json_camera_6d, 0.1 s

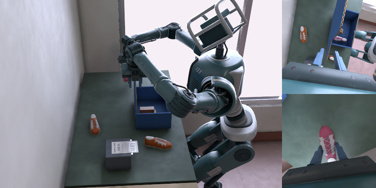R -73 -123 2047, 0 84 54, -95 -16 26, 40. L -26 -42 1521, 0 61 79, 100 -3 3, 33. Base. Camera 1073, 0 -84 -54
{"right": {"position": [-0.073, -0.123, 2.047], "rotation": [-0.304, 0.515, -0.802, -0.953, -0.163, 0.257], "gripper": 0.040}, "left": {"position": [-0.026, -0.042, 1.521], "rotation": [-0.046, -0.790, 0.611, 0.999, -0.033, 0.032], "gripper": 0.033}, "base": [0.000, 0.000, 0.000]}

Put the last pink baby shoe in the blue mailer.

{"right": {"position": [-0.057, -0.155, 2.019], "rotation": [-0.212, 0.528, -0.823, -0.977, -0.113, 0.179], "gripper": 0.001}, "left": {"position": [-0.026, -0.042, 1.521], "rotation": [-0.045, -0.790, 0.611, 0.999, -0.033, 0.032], "gripper": 0.033}, "base": [0.000, 0.000, 0.000]}
